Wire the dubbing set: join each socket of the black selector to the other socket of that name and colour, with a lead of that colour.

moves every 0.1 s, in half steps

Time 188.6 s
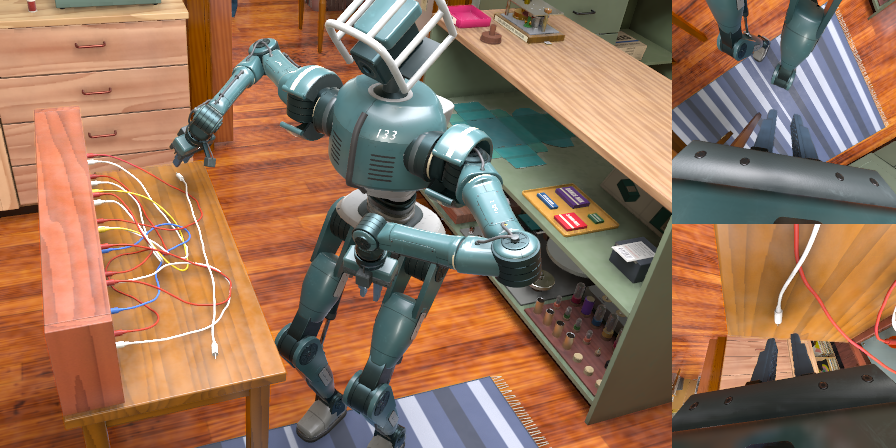C536 R410759677457582536436500423020e465697723 L538763553510597522590500457021e597693504

R500500458500490500500 B505494477
R500500456500490500500 B505494476
R502500454500490500500e464508481 B505494476
R500502456500490500500 B505494475
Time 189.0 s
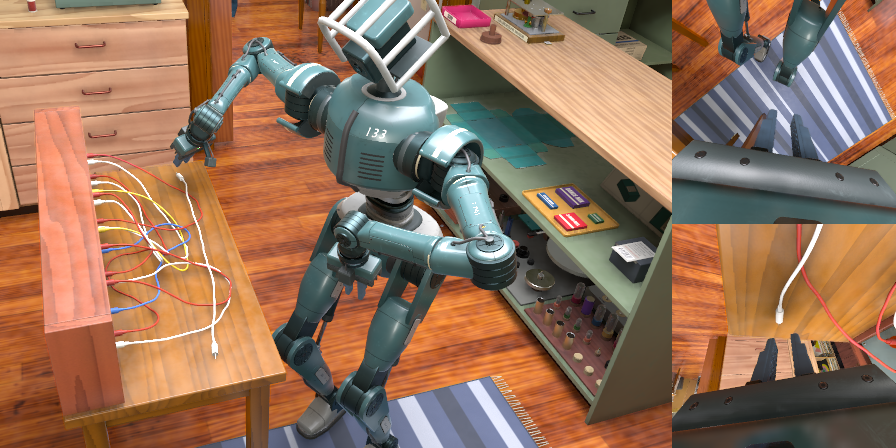C536 R410759678456582536436500423020e461697726 L530763554512597521587500450021e585693501

R498500452500490500500 B506494475
R499500451500490500500 B506494475
R502500452500490500500 B506494475
R502500452500490500500 B505493474
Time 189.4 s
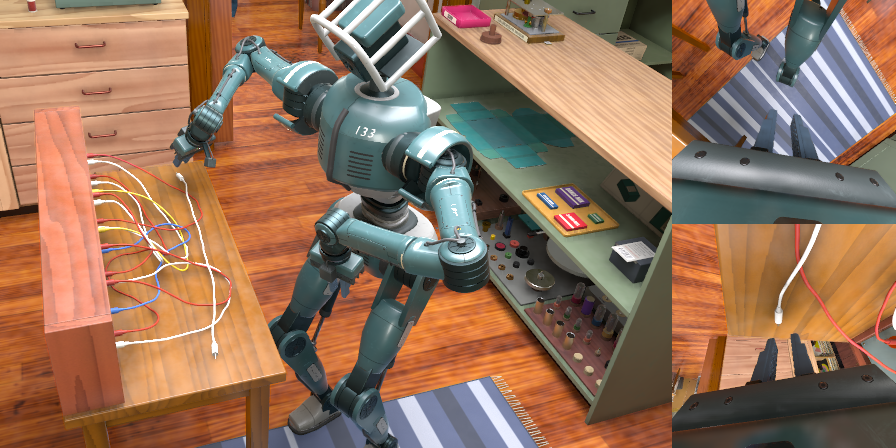C536 R410759677456582537436500423020e456697727 L521763555513597521583500444021e572693498

R500500453500490500500 B506493474
R500500453500490500500 B506493474
R499500451499490498500 B506494474
R499500451499488498500 B505494474
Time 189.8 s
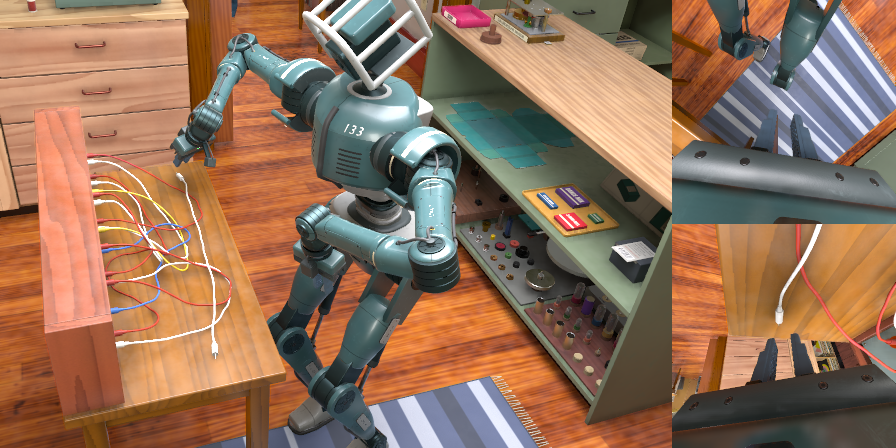C536 R410759678457582537436500423020e450696729 L512763557515597519578500438021e559693497

R500500453500490500500 B505494475
R500502453500490500500 B506493475
R500502453500490500500 B506493475
R499500454500490500500 B506494475
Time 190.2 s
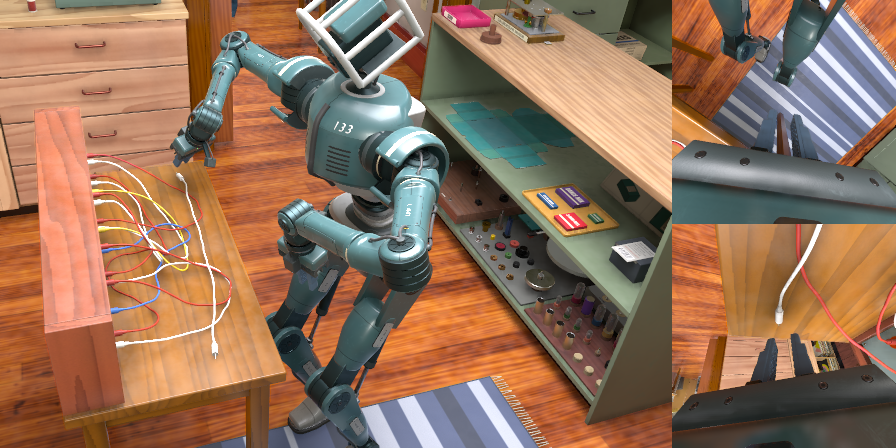C536 R410759678456582537436500423020e445695730 L503763560516597518574500432021e546693496

R502500454500490500500 B505494476
R500500456498490501500 B505494476
R500500456500490500500 B505494477
R500500458500492500500 B505494477
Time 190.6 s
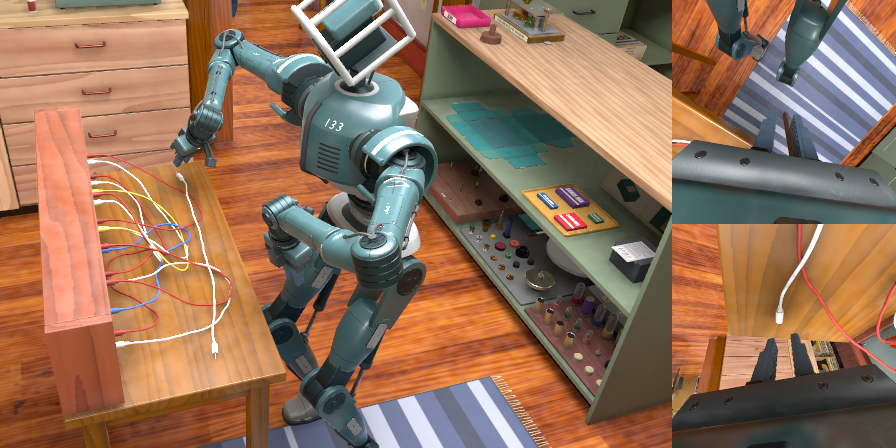C536 R410759678456582537436500423020e441695730 L496763564518597517569500427021e533693497

R501500460500492500500 B505495478
R500500463500492500500 B505495479
R500500463500492500500e468492469 Le499500498 B505495480
R500500463499492498500e469492471 B504495481
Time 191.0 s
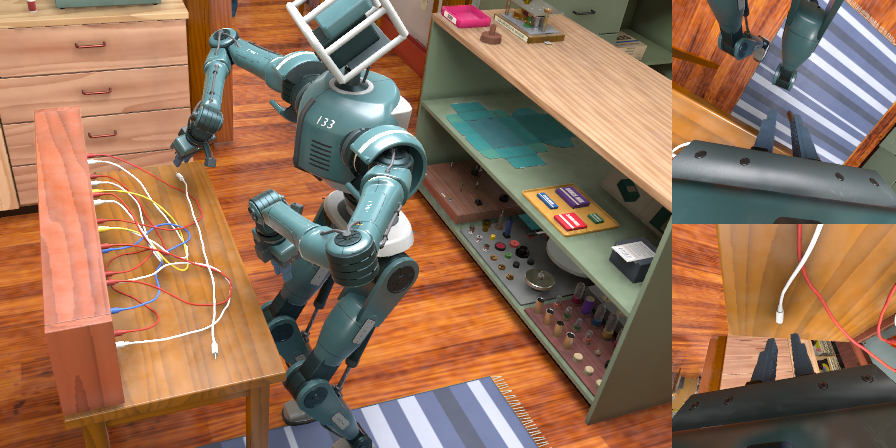C536 R410759678456582537436500423020e437694730 L489762567519597516564500423021e522693498

R500500466499492498500e473494473 B504495482
R501500467500492500500e476498473 B504496483
R499500468500494500500 B504496484
R499500471500494500500 B503496485
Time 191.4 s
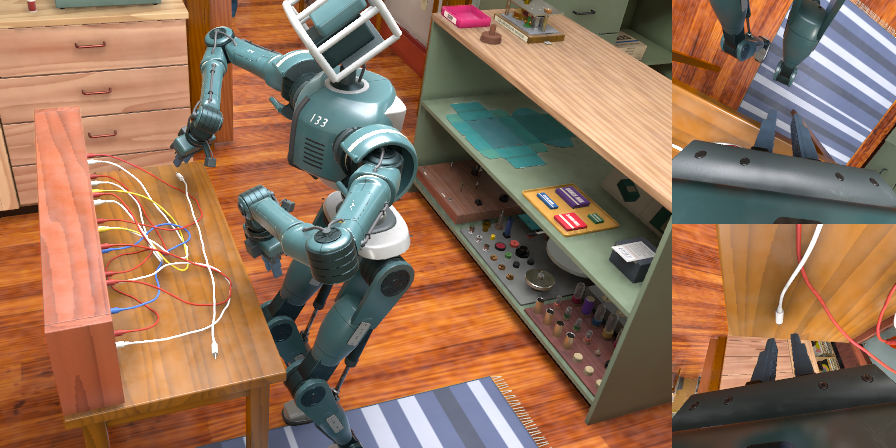C536 R410759678457582537436500423020e434693730 L484763569519597515560500420021e513693499

R500500476500494500500 B503496486
R501500477500494500500 B503497487
R501500477500496500500 B503497488
R500500480500496500500 B502497489
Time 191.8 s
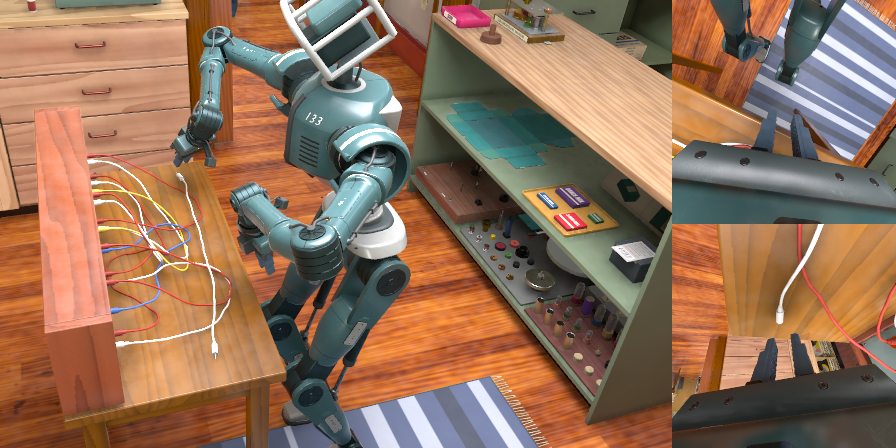C536 R410759678457582537436500423020e432693730 L480763572520597514557500418021e507693500

R499500486 B502498491
R501500487498496501500 B501498493
R499500486 B501499494
R499500488500498500500 B501499495
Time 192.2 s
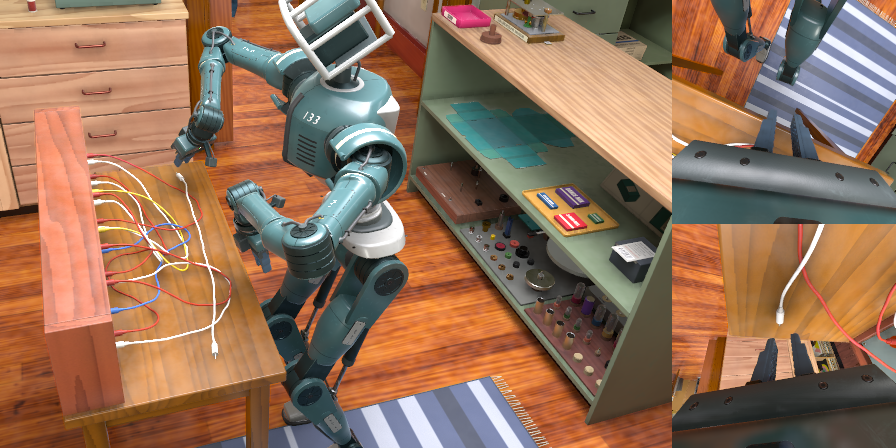C536 R410759678456582536436500423020e432693730 L478763573520597514556500417021e503693501

B501499496
R500500497 B501499497
hold
hold
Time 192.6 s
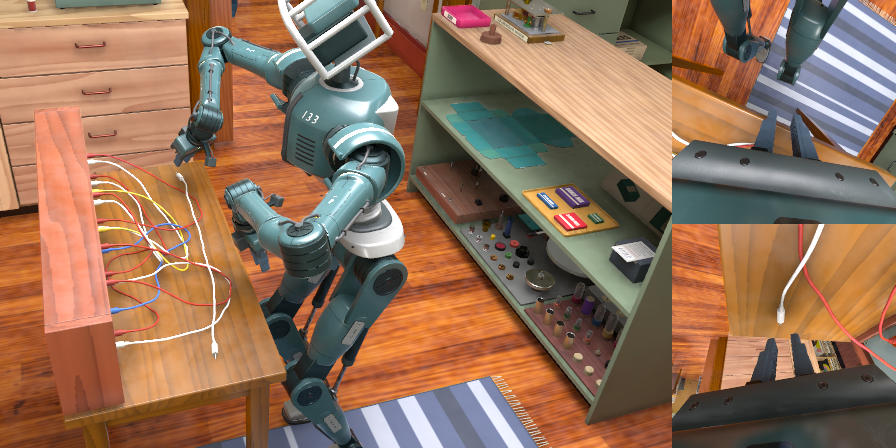C536 R410759678457582537435500424020e431693730 L477763574520597514555500416021e501693502

R499500498
hold
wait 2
L496498488497496502500
L491494474492490506500
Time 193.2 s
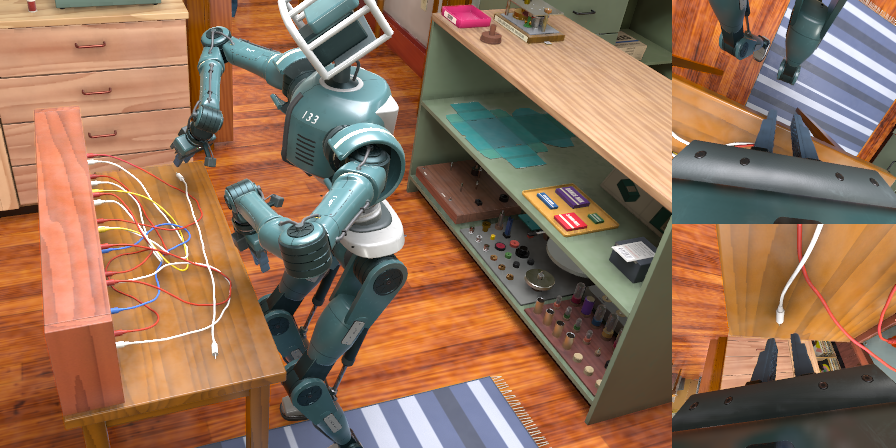C536 R410759678456582537436500424020e431693730 L477762573520597513556500417021e502693501

L483490453483482510500
L476486436475476516500
L471482422471470518500
L471480415470468519500
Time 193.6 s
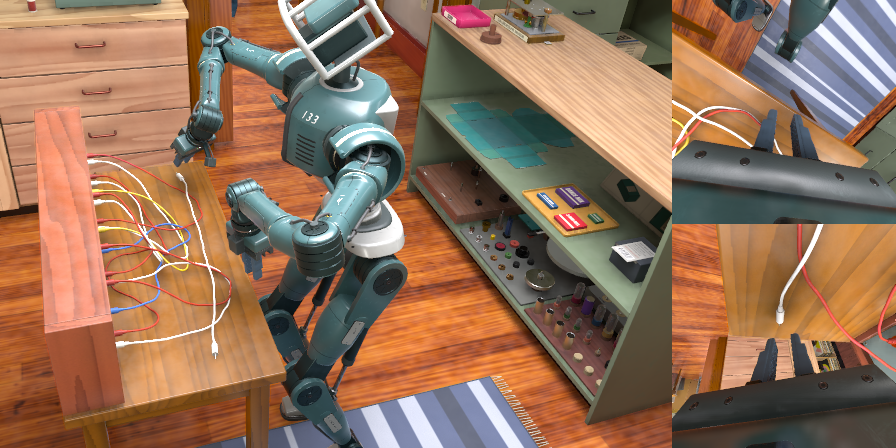C536 R410759678456582537436500424020e431693730 L472760561508600500569494428021e508690499

L470482411468468521500
L468484412466468522500
L470492413465466520500e513490498
L470500413467466519500
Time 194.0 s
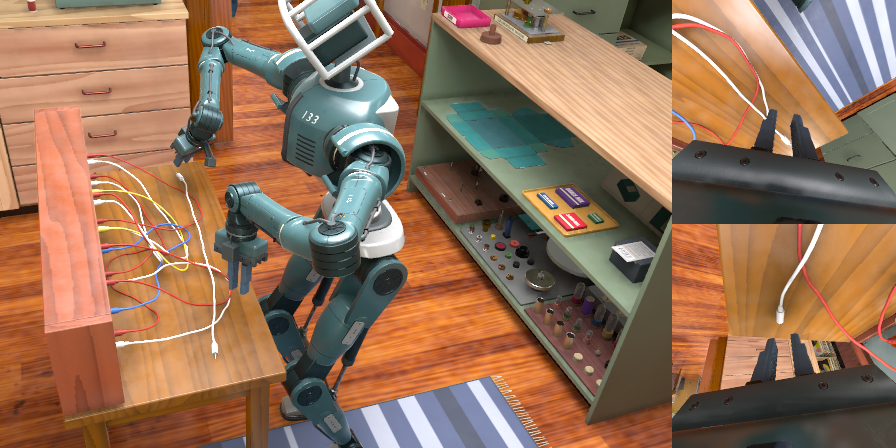C536 R410759678456582537436500424020e431694730 L466757545497598481583492445021e514688498

L471506415468468521500
L471508415468468521500
L473508421470470519500
L475508427471472518500
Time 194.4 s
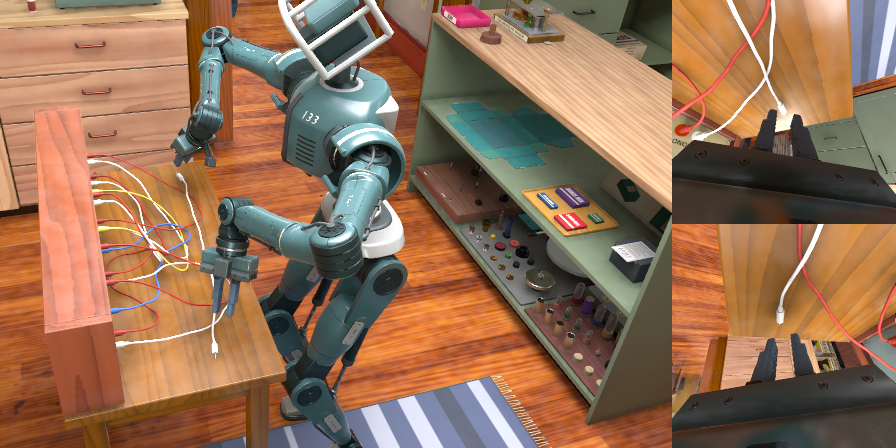C536 R410759678456582537436500424020e431694730 L459758525491589455596496471021e515689497

L481506447478480514500
L488502467486486508500
L495500484
hold
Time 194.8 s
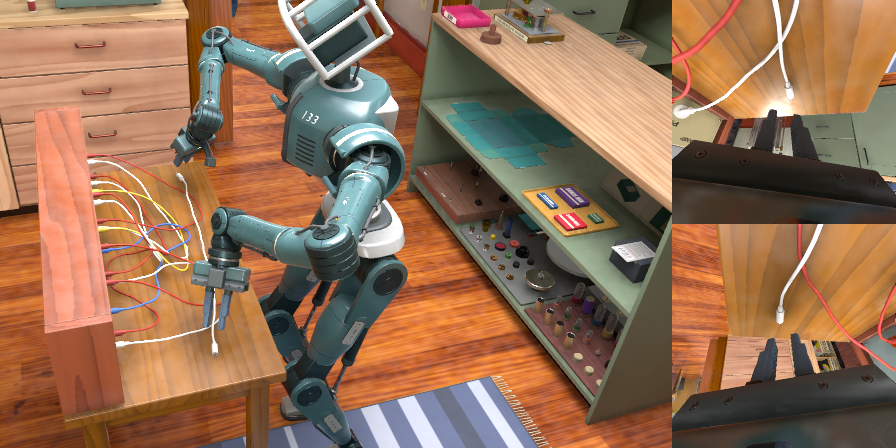C536 R410759678456582537436500424020e431694730 L456759517490582444598500483021e513690498

hold
hold
R500504500500504500504 L500504500500496500500
R500506500500508500500 L500506500500488500500
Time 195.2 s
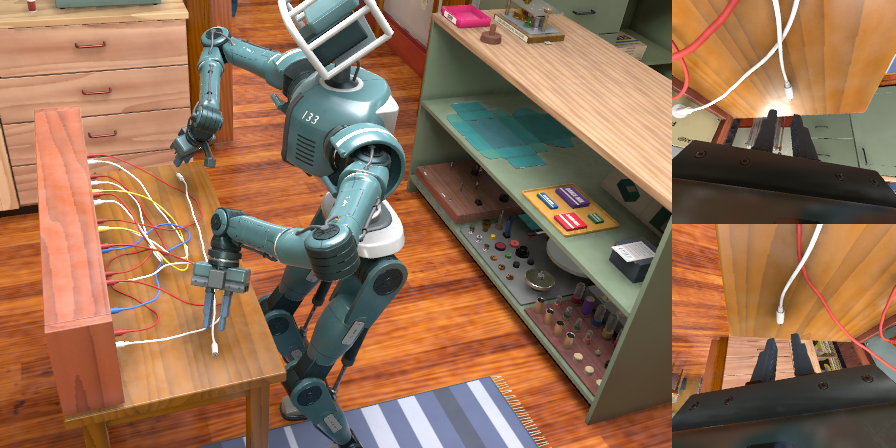C536 R410759678457582537434500425024e431694730 L457759516492582444599500485021e513691498

R498512501500514500500 L500512500500478500500
R498516501500520500500 L500516500500470500500
R498522501501524502500 L502522499500468500500
R498524501501524502500 L502526499500468500500e470510509
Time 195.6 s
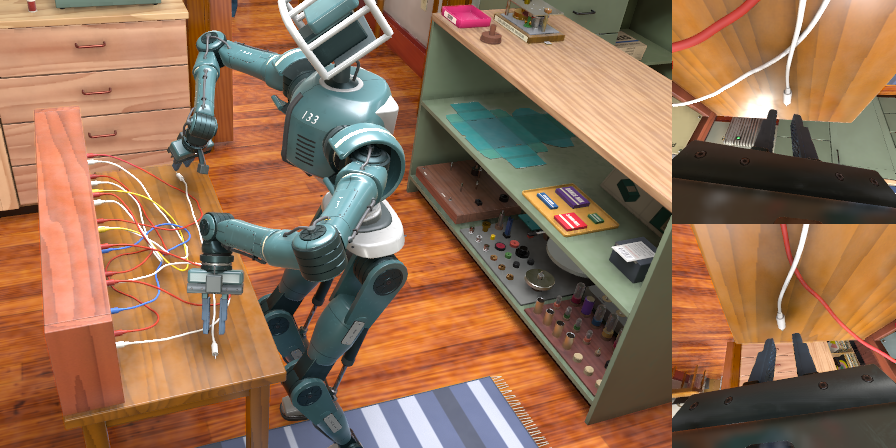C536 R410763678462582544424500435024e429695727 L457763516504582443600499505021e508692499

R500530503500518500500 L502534499500472500500e471508508
R498536501500514500500 L499536498500480500500
R497534502500508500500 L500534497500488500500
R495528504 L501528494
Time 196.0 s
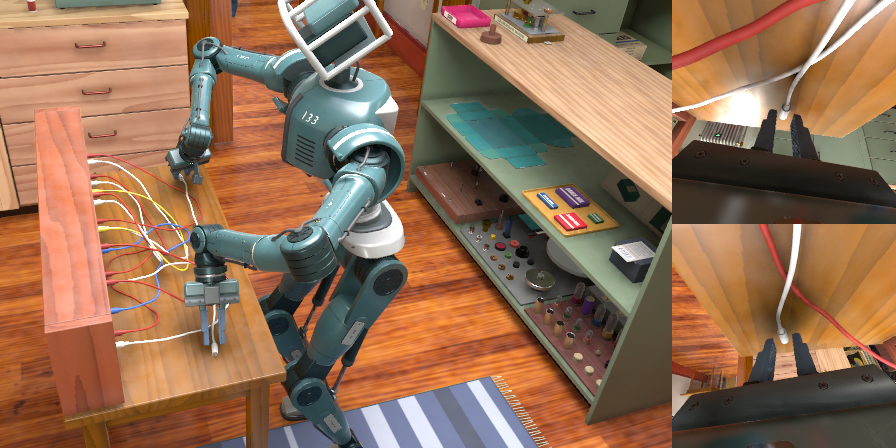C536 R409770679467582547419500442024e427699724 L457770516511582444598499519021e503695501

R496520505 L501520494
R498516504 L502516496
R500510503 L500510497501500502500
hold
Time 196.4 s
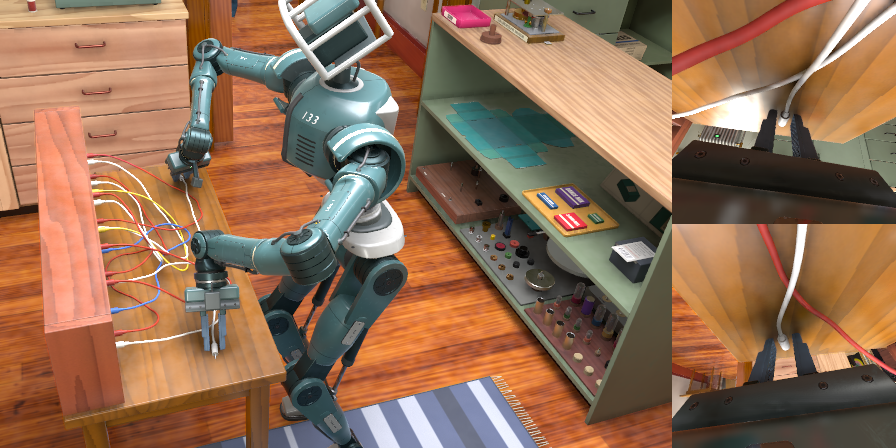C536 R409772679466582547419500442024e427700724 L457773515511582444598500519021e503696501

R498504501500500500476 L499504498500500500479
hold
hold
R497504500
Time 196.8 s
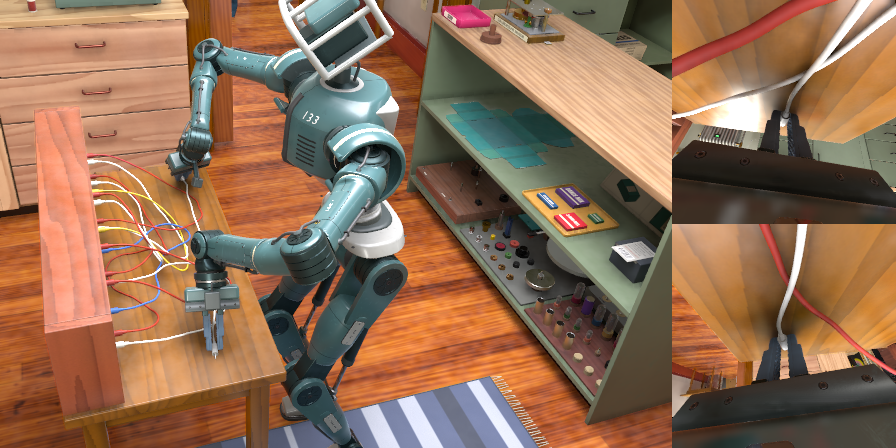C536 R409772680466582547419500442012e427700724 L457773515511582444598500519011e503696501

hold
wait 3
R499496498e498490497 L500494500
R501484494 L498484504
R505462489500498500500 L491464509500508500500
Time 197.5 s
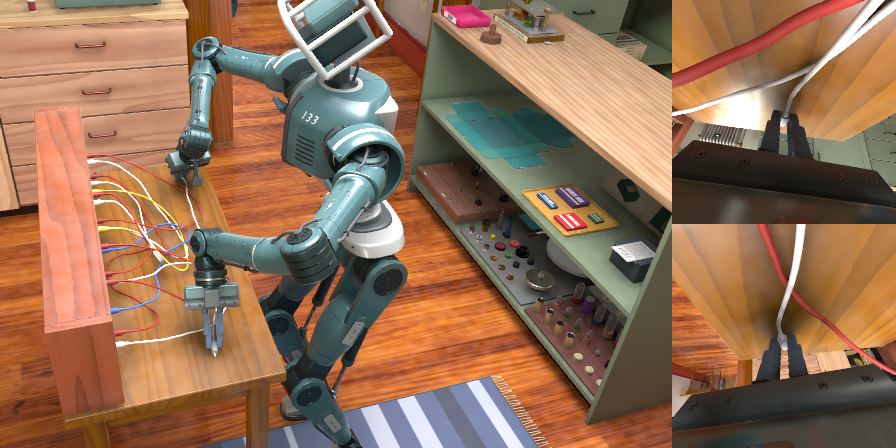C536 R409770679466582547419500442011e426699723 L457771516511582444598500518011e503696501

R507444483500494500500 L484446512500516500500
R504432475500490500500 L473434510500530500500
R499426468500484500500 L462428505500542500500
R497422465500482500500 L455426503498550501500
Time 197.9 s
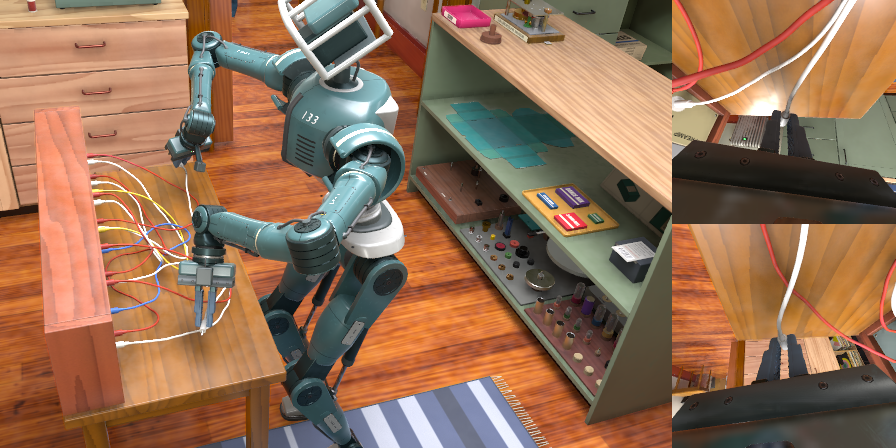C536 R410756673462582543424500435011e426694723 L450757517497582443600500494011e505690500

R496422464502480499500e490458480 L454424501498552501500
R496422461503480500500e488442477 L454426504500552500500
R496426456501478502500e491430470 L454428504500552500500
R495440442500476500500e489424454 L456442504500548500500
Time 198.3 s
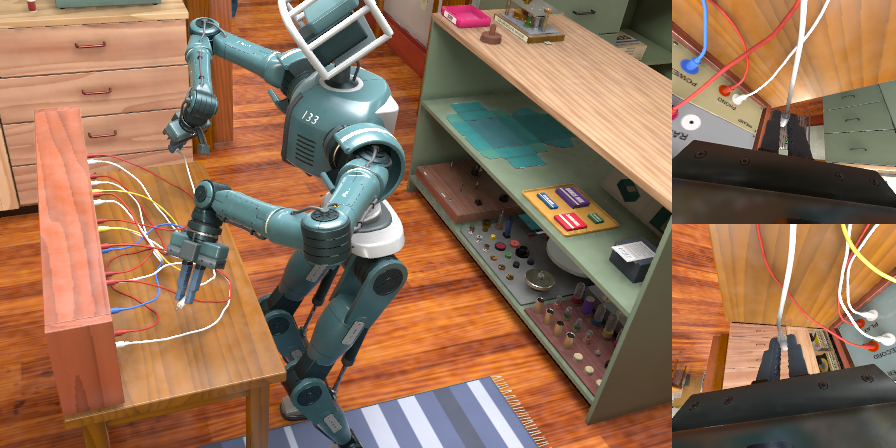C536 R409740665456581538435500424011e424683718 L441741518475582448591500458011e510683499

R493458421499474498500e484428437 L461456504500542500500
R489476397500470500500e476452416 L464476501500534500500
R489492379500466500500e473478404 L468490501500528500500
R489500372500464500500e475492400 L470496502500524500500
